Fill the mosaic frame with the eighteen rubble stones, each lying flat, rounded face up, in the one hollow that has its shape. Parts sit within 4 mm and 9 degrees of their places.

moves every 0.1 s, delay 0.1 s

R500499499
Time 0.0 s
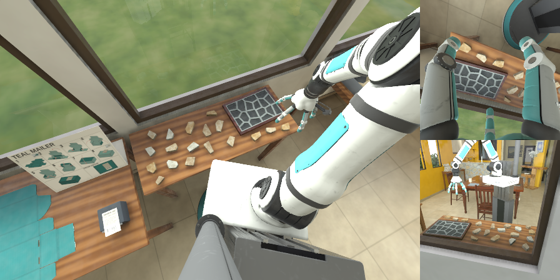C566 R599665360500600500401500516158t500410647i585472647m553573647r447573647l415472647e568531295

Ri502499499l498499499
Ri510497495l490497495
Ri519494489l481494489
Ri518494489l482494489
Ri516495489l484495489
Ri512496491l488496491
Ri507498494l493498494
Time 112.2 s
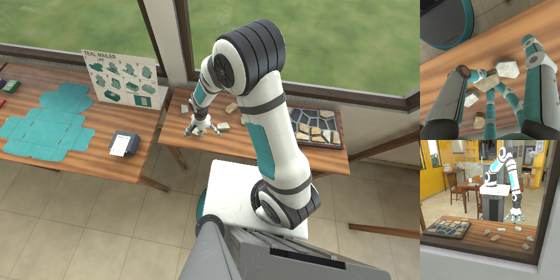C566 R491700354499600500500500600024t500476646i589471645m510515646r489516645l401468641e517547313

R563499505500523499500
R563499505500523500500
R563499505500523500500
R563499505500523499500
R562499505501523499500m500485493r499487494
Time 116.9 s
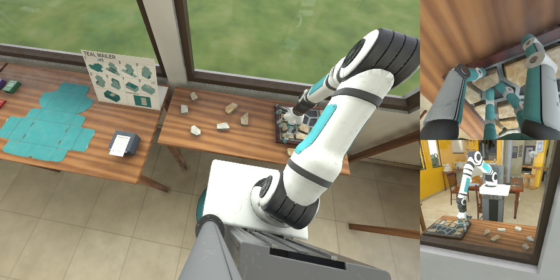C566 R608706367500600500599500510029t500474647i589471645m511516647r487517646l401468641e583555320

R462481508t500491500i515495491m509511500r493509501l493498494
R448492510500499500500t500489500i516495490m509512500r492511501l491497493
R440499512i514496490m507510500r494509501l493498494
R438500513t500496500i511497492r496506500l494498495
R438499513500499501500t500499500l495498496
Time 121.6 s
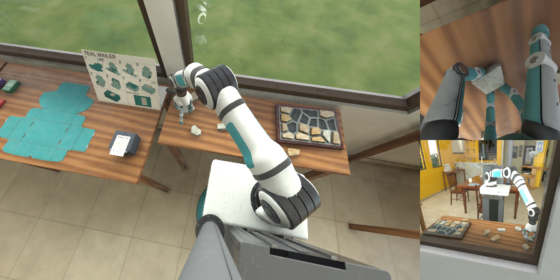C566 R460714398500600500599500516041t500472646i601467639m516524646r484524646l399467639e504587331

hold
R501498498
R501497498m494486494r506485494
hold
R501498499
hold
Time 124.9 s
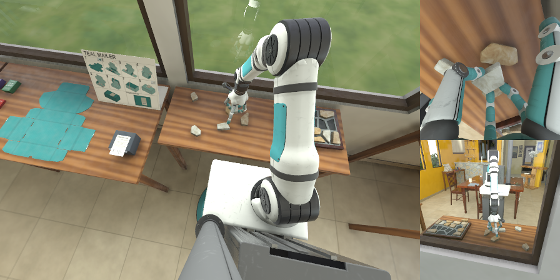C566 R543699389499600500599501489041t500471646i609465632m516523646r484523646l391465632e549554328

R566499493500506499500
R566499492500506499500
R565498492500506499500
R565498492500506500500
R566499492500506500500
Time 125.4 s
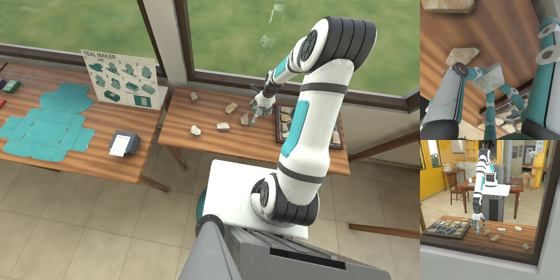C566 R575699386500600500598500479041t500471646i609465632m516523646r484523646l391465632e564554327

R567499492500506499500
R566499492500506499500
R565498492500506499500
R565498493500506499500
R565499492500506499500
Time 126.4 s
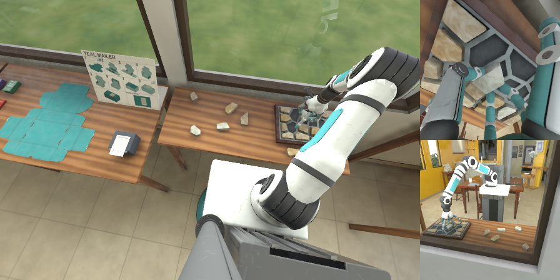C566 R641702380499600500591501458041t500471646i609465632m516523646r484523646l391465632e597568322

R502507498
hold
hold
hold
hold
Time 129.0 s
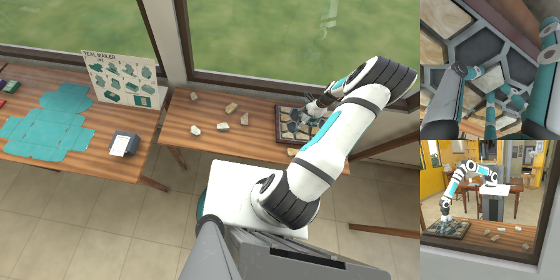C566 R643709380500600500590500457044t500469647i609464631m516525646r484525646l391464631e600573323

R488478501500496500500t500498500m502502500r498502500
R476475503500492500500t500493500i501500499m504505500r496505500l499500499
R460482507500486500500t500490500i502500499m507508500r493508500l498500499
R447493510500481500500t500489500m508510500r492509500
R439499511500479500500t500489500m508510500r492510500
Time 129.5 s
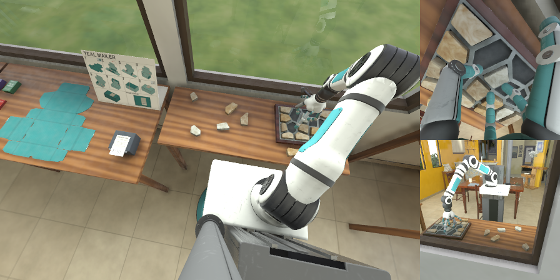C566 R630700382500600500596500472059t500461647i611464630m521530646r479530646l389464630e590563323

R437499511500478500500t500489500i501499499m508510500r492510500l498499499
R437499511500477500500t500488500m507510500r492510500
R437499511500477501500t500488500m507510500r492510500
R437499511499478501500i501500499
R437499511500478501500
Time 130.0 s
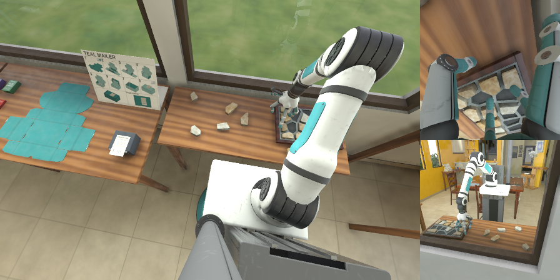C566 R600700388500600500600499510091t500446647i612463630m531543646r469543646l387463629e576559327

R437499511500477501500m502502500
R438499511500477500500
R438499511500477500500
R438499511500478501500
R438500511500478501500
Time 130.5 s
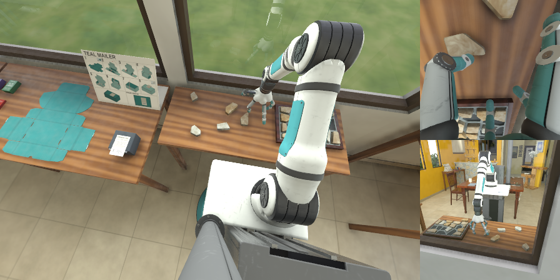C566 R562700394501600500584499554101t500441647i613463629m534547646r465547646l387463629e555558331

R439501511500478501500
R447508509500481501500
R458515507501485501500
R475517504501490501500
R489513502500495501500
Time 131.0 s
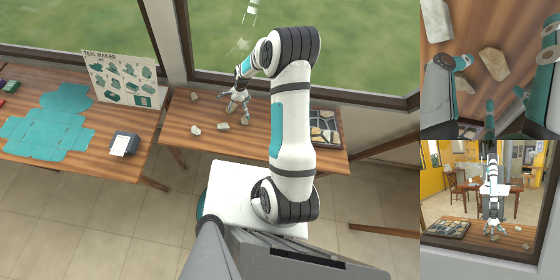C566 R534705399501600500561500579101t500441647i613463629m535547646r465547646l387463629e542564335

R497507500
hold
hold
hold
hold
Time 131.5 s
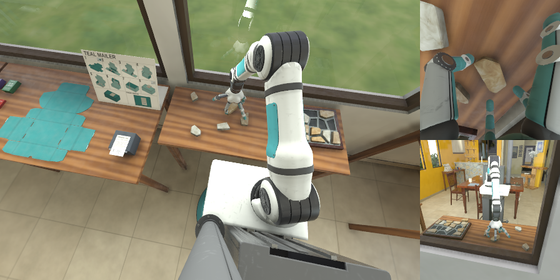C566 R532708400500600500559500581101t500441647i613463629m535547646r465547646l387463629e541566336

hold
R502499499
hold
R502499498
hold
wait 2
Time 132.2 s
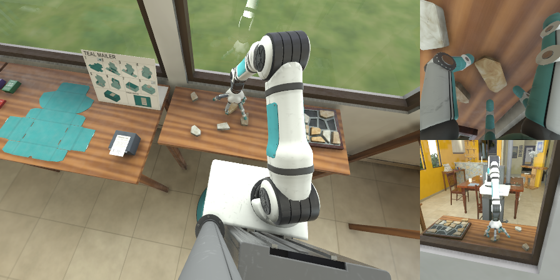C566 R533708400500600500559500581101t500441647i613463629m535547646r465547646l387463629e541566335

R501505499t500504500m498497500r502497500
R501512499t500505500m497496500r503496500
R501513499500499500500t500505500m497496500
R500509499t500505500m497496500r503496500
R500504499501500500500t500505500m497496500r503496500
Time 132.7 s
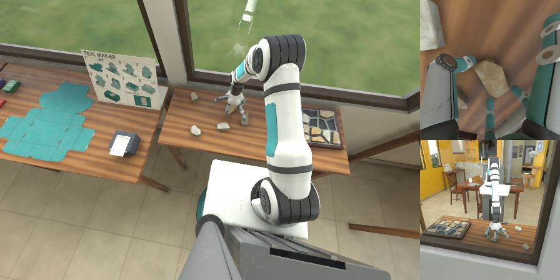C566 R533712399500600499558501581092t500446647i613463629m532544646r468544646l387463629e541569337

Rt500505500m497496500r503496500
Rt500499500m497496500r503496500
Rt500499500m497496500r503496500
Rm497496500r503496500
Rt500504500m499498500r501499500
Rt500511498i497501503m495494499r505494499l503501503
Rt500518496i495502504m491489497r508489497l506502505
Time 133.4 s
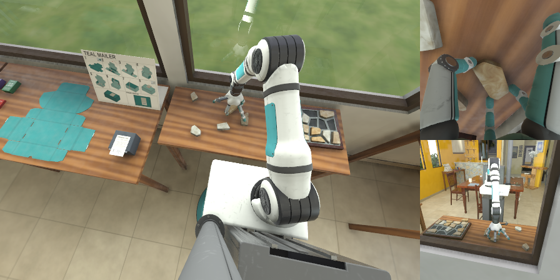C566 R533713399500600500558500581082t500449647i612463629m529538647r472539647l387463629e541570337

Rt500519495i494502505m489487496r510487496l506502505
Rt500519495i494502505m488486495r512485495l506502505
Ri494502505l506502505
Ri494502505m488488496l506502505
Ri503499497m488489496l497499497
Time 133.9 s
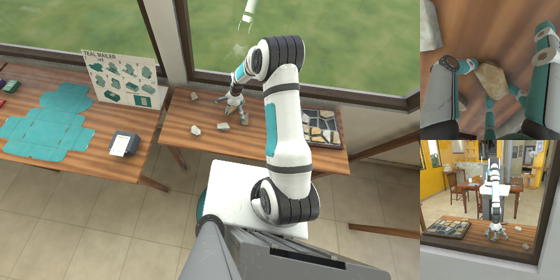C566 R533713399500600500558500581078t500452646i604466636m528536646r472538646l395466636e541570337

Ri504499496r511487496l497499497
R501499499
Ri506498495l497499497
Rl497499497
Rl497499497
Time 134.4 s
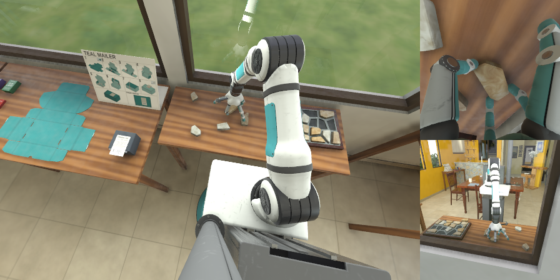C566 R533713399500600500558500581078t500452646i609465632m528536646r471538646l392465633e541570337

Rr510489497l497499497
hold
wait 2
R501488499
R502477499
R510468498500499500500
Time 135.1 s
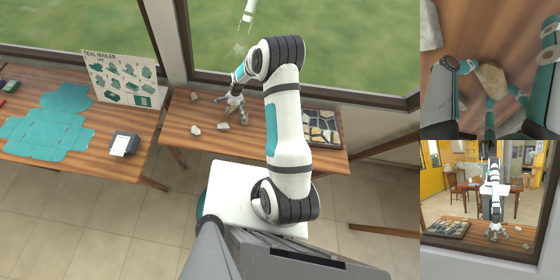C566 R533712399500600500558500581078t500453646i611464630m528536646r471539647l389464630e541569337

R522467496500498500500
R540476494500496500500
R555490492500495500500
R563497491500494500500
R565498491500494500500
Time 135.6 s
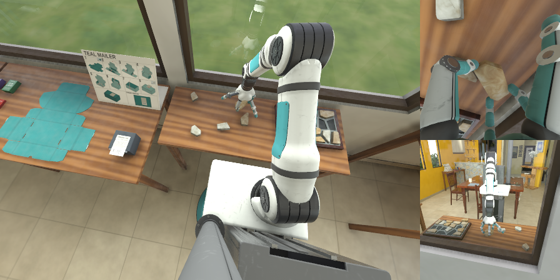C566 R549700397500600500554500584078t500453646i611464630m528536646r471539647l389464629e550559332

R566498490500494500500
R566499490500494500500
R566499490500494499500
R566499490500494499500
R566498491500494499500
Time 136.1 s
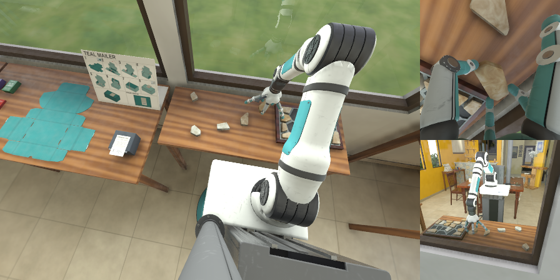C566 R584700393499600500544500590078t500453646i611464630m528536646r471539647l389464629e568559329

R567498491500494499500
R566499490500494499500
R564499490500494500500
R555504491500495500500
R543509494500496499500
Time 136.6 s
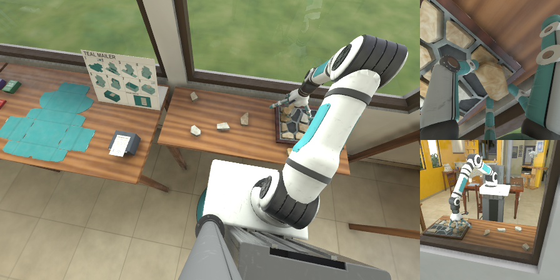C566 R623700388499600500532500595078t500453646i611464630m528536646r471539647l389464629e589566326

R524513496500497499500
R510513498
R502507499
hold
hold
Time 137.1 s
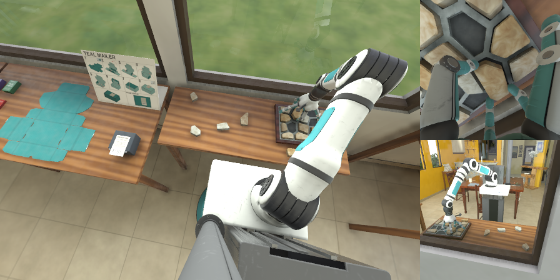C566 R632706387500600500528500596078t500453646i611464630m528536646r471539647l389464629e593571326

hold
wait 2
R499499500
R498499500
hold
hold
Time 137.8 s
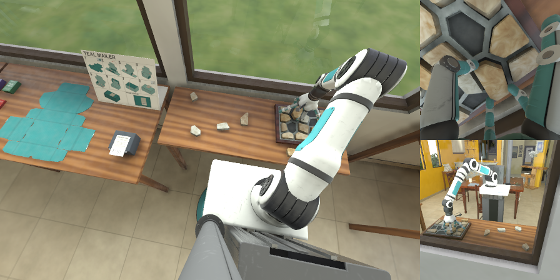C566 R632706387500600500529500596078t500453646i611464630m528536646r471539647l389464629e593572326

hold
R499500498500499500500
R499503498
R499505498501499500500
R499506499
R500505499
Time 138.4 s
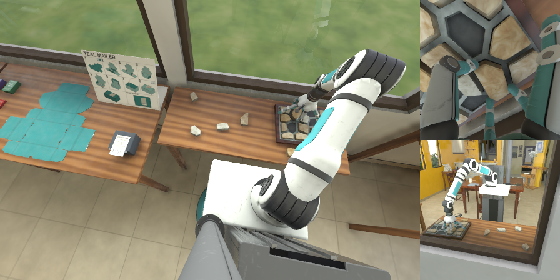C566 R632708387500600500527500596078t500453646i611464630m528536646r471539647l389464629e593572327

R500504499
hold
hold
hold
R499500500499500500500t500508498m495494498r506494499
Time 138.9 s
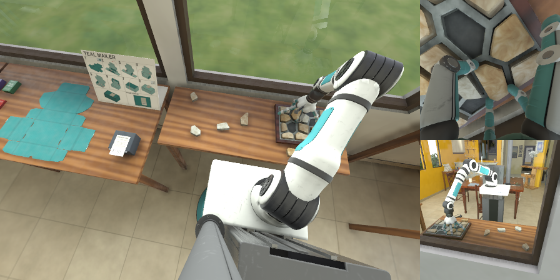C566 R632710387500600501527499596078t500453646i611464630m527536646r470539647l389464629e594573327

Rt500501500m500500501r501500500
Rt500499500m500501500r500501500
Rm501501500r500501500
Rt500499500m501501500r500501500
Rm501501500r500501500
Rt500496500m504505500r498504500
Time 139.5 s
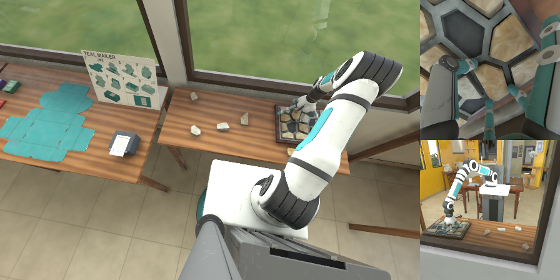C566 R632710387500600500528500596081t500451646i611464630m527537646r468541647l389464629e594574328

Rt500494500m506508500r498505500l499500500
Rt500496500i501500499m507509500r499504500
Rm507509500r501501499
R499499499m506506500
Rr501499500
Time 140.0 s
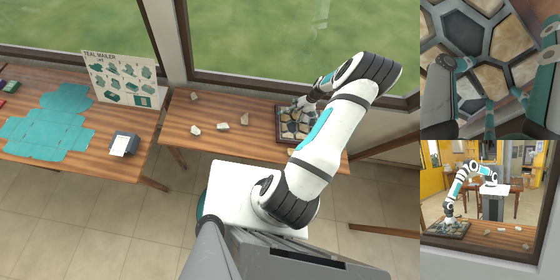C566 R632710387500600500528500596094t500446646i612464629m532545646r467545647l387463629e594574328

Ri500500501m502501501
Rm501499501
Ri500499500
R499494499t500503500m499497500r502497500
R499486499t500507500m497494500r504495500
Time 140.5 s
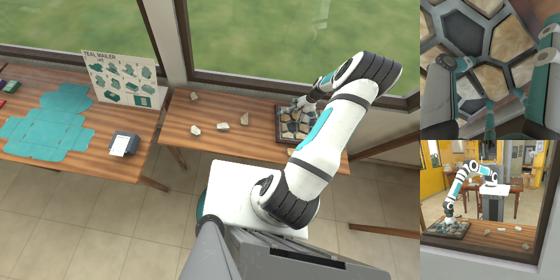C566 R632710387500600500528500596095t500446646i613464629m534548647r468544647l387463629e594574327

R493479499500503500500t500510500m495491500r506492500
R482478498500509500500t500511500i503500497m493490500r500501500
R468483496500516500500t500505500m493490500
R454491495500523500500m498498500r499501500
R445497495500527500500t500504499i503499497m498498499r506492499l501500501
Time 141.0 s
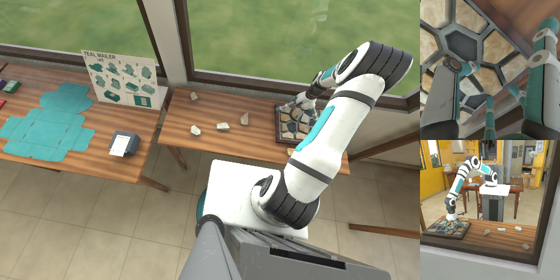C566 R624702387500600500540500592077t500458646i609465632m527538647r470541647l387463629e589565325

R441499495500529500500t500501500m499498500r501499500l500500499
R440500494500530500500t500502500m497496500r502498500
R440500494500530501500r502498500l499500499
R440499494500531501500r503496500
R440499494500531501500r503496500
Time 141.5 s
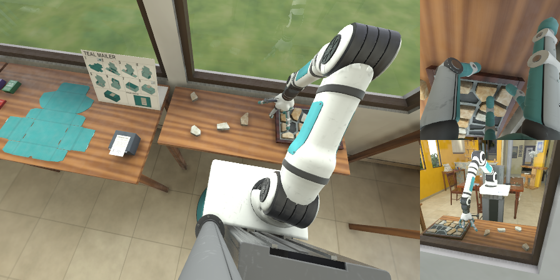C566 R590701383501600500585500553068t500460646i609465633m524533647r474537647l387463629e570555326

R440499494500530501500t500502500m498498500r501498500
R441499494500530501500t500500501i502499498m500500499r501498500
R446503495500528500500t500499500m501500500
R456511495500523500500m501501500
R470515496500516501500i504499496
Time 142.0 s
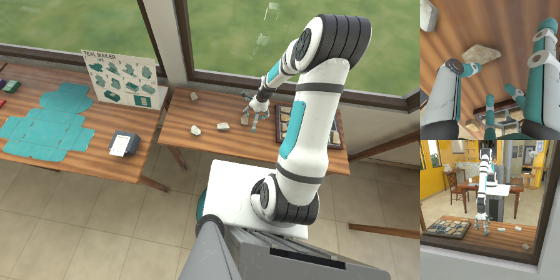C566 R559702381501600500600499502065t500460647i609465633m524532646r476533647l387463629e554553328

R484514497501509501500
R495509499
hold
R500500499500500501500
hold
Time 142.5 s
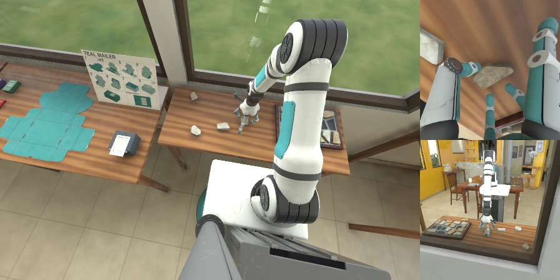C566 R552708380501600500599499490065t500459646i609465633m524532647r476533647l387463629e552556330

hold
R501506499t500503500m498497500r502497500
R501512499500499500500t500504500m497496500r503496500
R501513499t500504500r503496500
R501510499t500504500m497496500r503496500
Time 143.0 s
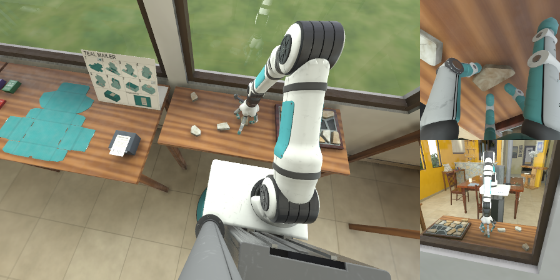C566 R552711380500600500600500490061t500462646i609465633m523531647r477531647l387463629e552558331

R501505499t500504500m497496500r503496500
Rt500504500m497496500r503496500
Rt500504500m500500499r503496500
Rt500502500m501501500r500499500
Rt500506498i503499497m496495498r503495498l502500502
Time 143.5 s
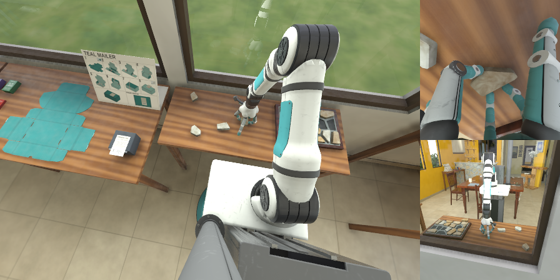C566 R552714380500600500600500491051t500467647i609465633m520528646r481527647l387463629e552560333

R500499499t500512495i500499500m492489496r506490495l506502505
Rt500517492i497501503m490486494r509486493
Ri495502504l506502505
Rt500517492i494502505l506502505
Ri495502504m494487495l506502505
Ri494502504l506502504
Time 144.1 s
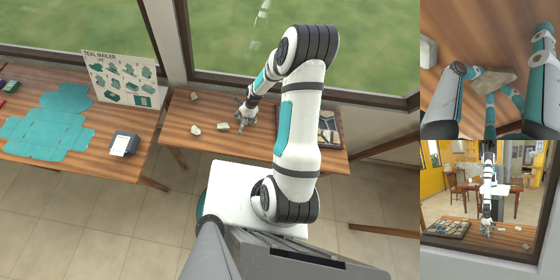C566 R552714380500600500600500491045t500468646i604466637m516526646r483525646l395466636e552560333

Ri497501502m495486495l506502504
Rr506487495l507502504
R502498498i497501502l507502504
Rl507502504
Rm495486494r505487494l507502503
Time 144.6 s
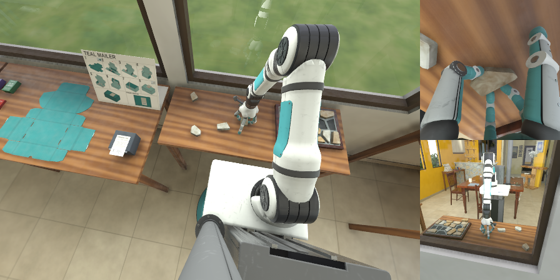C566 R553713379500600500600500491045t500468646i599468641m517525646r483525646l405469642e552560332

hold
hold
Ri503499497l491497495
hold
Rl490497495
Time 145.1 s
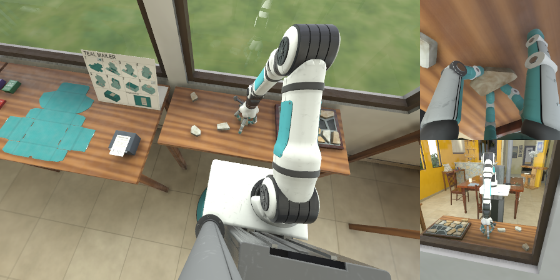C566 R553714379500600500600500491045t500468646i598468641m517525646r483525646l404469641e552560333

Ri505498496l491497494
Ri506498495l493498495
Ri507498495
Ri507498495r504487495l495498495
Ri507498494l494498495
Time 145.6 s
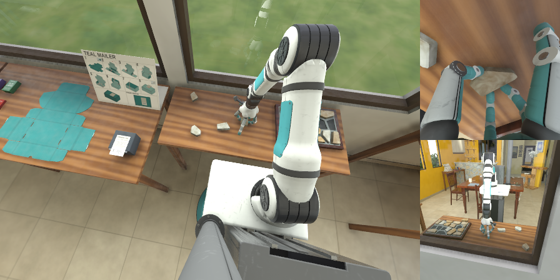C566 R553714379500600500600500491045t500468646i605466635m517525646r483525646l395466635e552560333

hold
hold
R501489499
R502479500
R508470500500497500500
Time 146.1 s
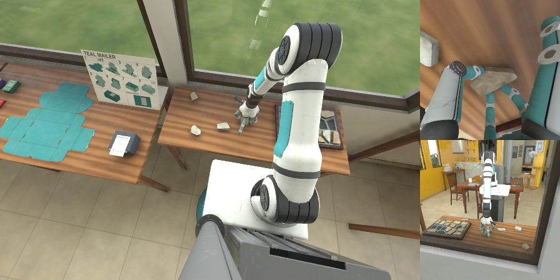C566 R553711379500600500600500491045t500468646i611464630m517525646r483524646l390464631e552559332

R518468501500493500500
R534476503500486500500
R548488504500480500500
R557496506500476500500
R560498506500474500500
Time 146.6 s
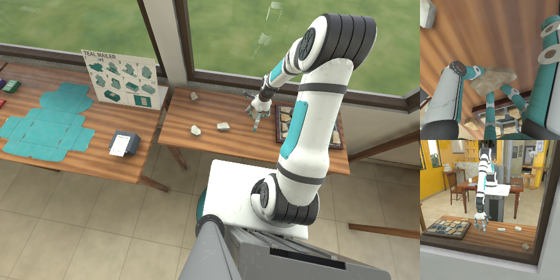C566 R572700382500600500598500520045t500468646i611464630m517525646r483524646l390464631e563553326

R562498505500473500500
R562499505500473499500
R562499506500473499500
R562499506500473500500
R562498506501473500500
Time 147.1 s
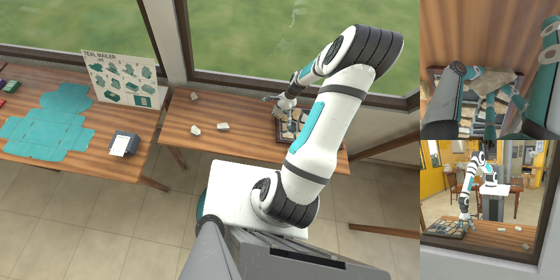C566 R602700386500600500579501561045t500468646i611464630m517525646r483524646l390464631e576558326

R561498505501473499500
R561499505500474499500
R561499506500474499500
R561499506500473499500
R558500506500474499500
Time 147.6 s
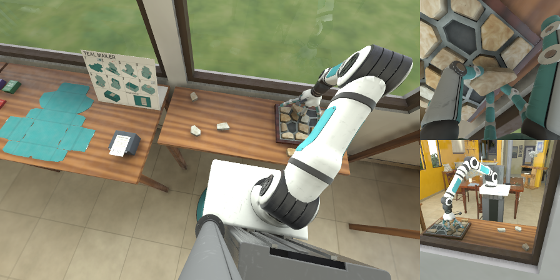C566 R635700389499600500540500592045t500468646i611464630m517525646r483524646l390464631e592568325

R548505504501479499500
R536510503501484500500
R520513501500491500500
R508512500500497499500
R500506500
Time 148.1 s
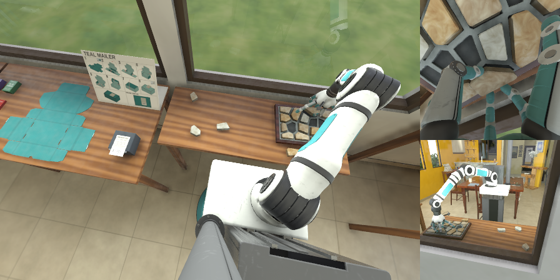C566 R655705391499600499511501599045t500468646i611464630m517525646r483524646l390464631e603584325

hold
hold
hold
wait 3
R498499500
hold
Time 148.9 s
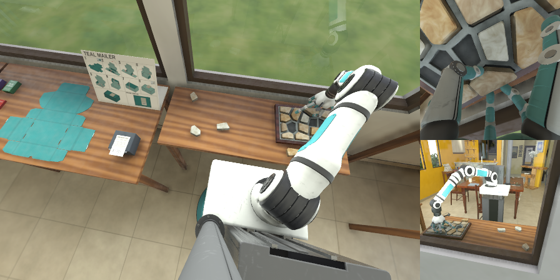C566 R655706392500600500511500599045t500468646i611464630m517525646r483524646l390464631e603586326

hold
hold
R500500500500498500500
R500503500500497500500
R499505499
R499506499
